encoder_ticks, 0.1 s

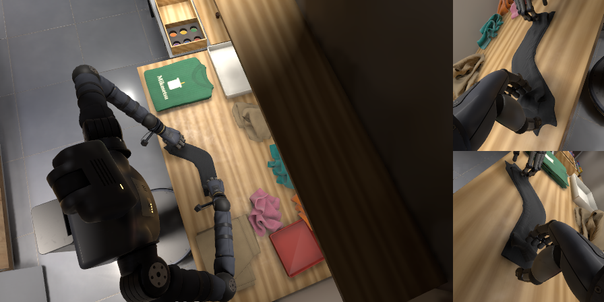R joints 38 28 -85 93 53 -38 -19, 369 16 797, 1 1 -100, 14 99 1, 55, tips 15 12 124, 21 81 125, 4 82 125, -12 82 122, -28 84 109. L joints -21 72 -41 109 26 -8 16, 269 316 791, 0 -1 -100, -74 67 -1, 55, tips 15 -12 124, 21 -82 125, 4 -82 125, -12 -82 122, -28 -84 109. Torso joints 827. Base. Camera 258 -191 2136, 18 27 -95, 92 -38 7
2479,2367,1082,3109,2656,1619,1835,55,15,12,124,21,81,125,4,82,125,-12,82,122,-28,84,109,1812,2871,1586,3289,2341,1961,2228,55,15,-12,124,21,-82,125,4,-82,125,-12,-82,122,-28,-84,109,827,0,0,2048

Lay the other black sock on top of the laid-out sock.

2488,2396,1090,3158,2657,1597,1851,55,15,11,124,21,82,125,4,82,125,-12,82,122,-27,84,109,1782,2888,1617,3311,2335,1958,2243,55,15,-12,124,21,-81,125,4,-82,125,-12,-82,122,-27,-84,109,827,0,0,2048
